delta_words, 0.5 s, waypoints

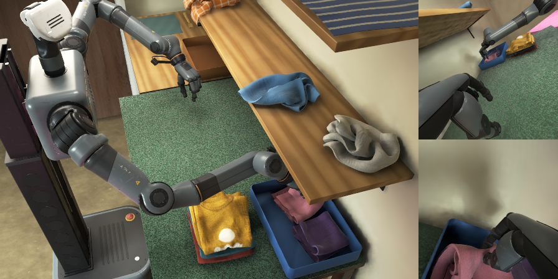R 313 1008 819, 23 97 8, 97 -22 -10, 0, tips 9 36 123, 24 51 125, 6 45 64, -14 43 56. L -93 932 1267, 10 97 -21, -73 21 65, 27, tips 17 -17 124, 26 -76 125, 6 -44 75, -13 -40 66. Base. Camera 1070, -1 68 73, 100 2 0

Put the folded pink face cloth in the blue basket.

R right 5 away 1 tipaway 0t509517494i499485493m500500500r500500500 L right 0 open 1t500500500i500500500m500500499r500501500 B500500500
